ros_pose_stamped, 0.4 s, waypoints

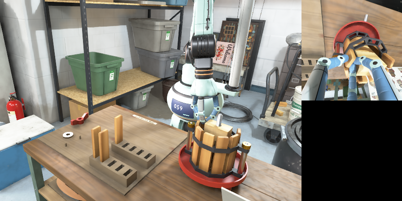R 450 273 187, 7 18 -98, 33 93 19, 11, tips 0 -17 146, 7 8 144, -9 8 144. Base. Camera 1121 528 549, -74 -54 -39, -60 80 4
pose: {position: {x: 0.4501, y: 0.2727, z: 0.1865}, orientation: {x: 0.168, y: 0.981, z: 0.096, w: 0.019}}
gripper: {position: 0.0109}
thumb: {thumb_x: 0.0000, thumb_y: -0.0172, thumb_z: 0.1456}
index: {index_x: 0.0072, index_y: 0.0083, index_z: 0.1437}
middle: {middle_x: -0.0088, middle_y: 0.0083, middle_z: 0.1438}
base: {forward: 0.0000, left: 0.0000, turn_left: 0.000}

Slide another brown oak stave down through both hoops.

pose: {position: {x: 0.4508, y: 0.2739, z: 0.1859}, orientation: {x: 0.167, y: 0.981, z: 0.094, w: 0.019}}
gripper: {position: 0.0334}
thumb: {thumb_x: 0.0000, thumb_y: -0.0236, thumb_z: 0.1462}
index: {index_x: 0.0242, index_y: 0.0120, index_z: 0.1468}
middle: {middle_x: -0.0204, middle_y: 0.0119, middle_z: 0.1468}
base: {forward: 0.0000, left: -0.0004, turn_left: 0.000}
